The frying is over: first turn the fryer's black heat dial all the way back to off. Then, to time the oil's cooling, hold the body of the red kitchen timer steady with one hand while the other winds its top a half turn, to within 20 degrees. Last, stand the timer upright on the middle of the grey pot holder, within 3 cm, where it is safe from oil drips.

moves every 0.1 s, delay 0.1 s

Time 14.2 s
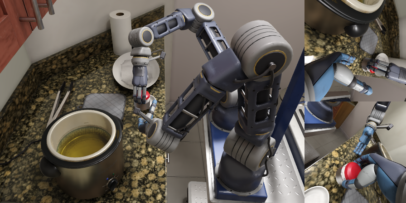C542 R488668453500600498498498400055t513506605i518572605m503575605r490570602e551628529 L494664423511501599551414495081t512510603i518411604m504411605r490410602e554578373

R494490538502493500500 L495501534502507517500
R496493528501495500500 L495502533502506518500
R497495518501497500500 L495503530502504518500
R499498509 L494504527502503518500
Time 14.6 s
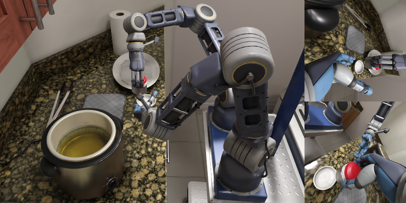C542 R486664468500600499507499400055t513506605i518572605m503574605r490570602e552630530 L492665438521502598570430487081t512510603i518411604m504411605r490410602e544581370

L494504526502502519500
L494505523502501519500
L494505521502500519500
L494505520502500519500
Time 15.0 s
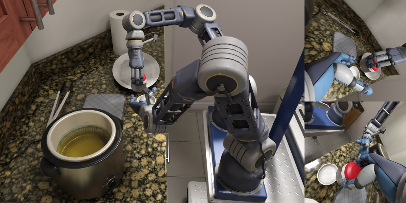C542 R485664469500600500508500400055t513506605i518572605m503574605r490570602e552630530 L489667448522505597586452483081t512510603i518411604m504411605r490410602e533586370

L494505519503499519500
L494505517503499519500
L494505516502499519500
L495505515501498518500
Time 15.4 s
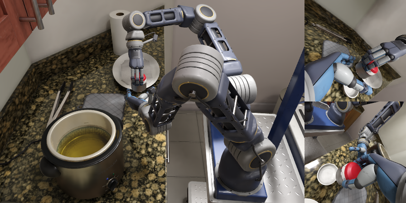C542 R485664469500600500508500400055t513506605i518572605m503575605r490570602e552630530 L485670458519508598597482483081t512510603i518411604m504411605r490410602e521593374

L496504513501498515500
L498503511501499511500
L500501509500500507500
L501500505500501504500
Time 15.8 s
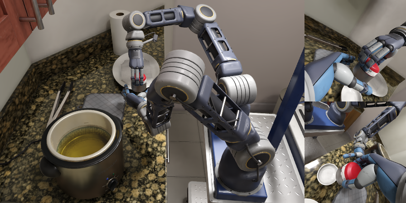C542 R485664469500600500508500400055t513506605i518572605m503575605r490570602e552630530 L484672463516511598599499484081t512510603i518411604m504411605r490410602e514598378

Le497503497
L501499499500500500500
hold
hold
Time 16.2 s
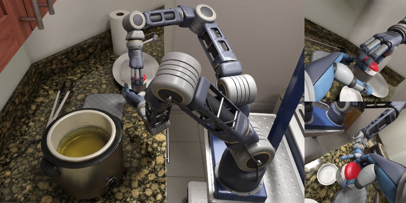C542 R485664469500600500508500400055t513506605i518572605m503574605r490570602e552631530 L484672463516511598599500484081t512510603i518411604m504411605r490410602e514598377

hold
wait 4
L502500507t500495501i500503501m500504500r500504500
L504500514t500483501i500512501m500512500r500513500
R501498500 L504500513m500512500
